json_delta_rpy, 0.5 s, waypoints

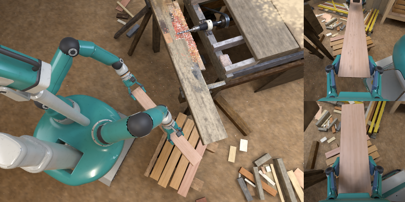R 225 -529 627, -25 -59 -77, -92 38 0, 67. L 361 -207 622, -32 -77 -55, -92 39 1, 67. Camera 39 -467 1765, 27 14 -95, 46 -89 0

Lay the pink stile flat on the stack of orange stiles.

{"right": {"position": {"x": -0.5, "y": 0.7, "z": -118.0}, "rotation": {"roll": 0.3, "pitch": 0.2, "yaw": 0.5}, "grip": 0.59}, "left": {"position": {"x": 0.1, "y": -0.2, "z": -118.8}, "rotation": {"roll": 0.1, "pitch": -0.4, "yaw": 0.3}, "grip": 0.58}}
